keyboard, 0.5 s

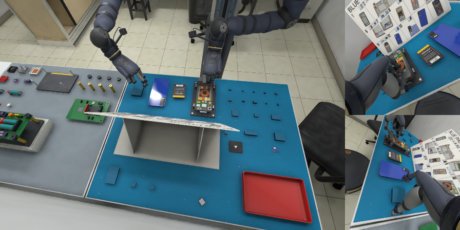R -203 587 527, 1 100 0, 84 -1 -55, 94, tips 15 -8 124, 24 101 126, 6 102 125, -10 40 66, -21 39 60. L 117 601 522, -7 100 0, 17 1 99, 8, tips 17 -30 107, 18 -63 108, 6 -44 64, -10 -41 57, -21 -40 52. Base. Camera 649, -5 87 49, 100 5 0

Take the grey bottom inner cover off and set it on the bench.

L> d18 r17 x8 ring -1 -2 -1 little -1 -1 0
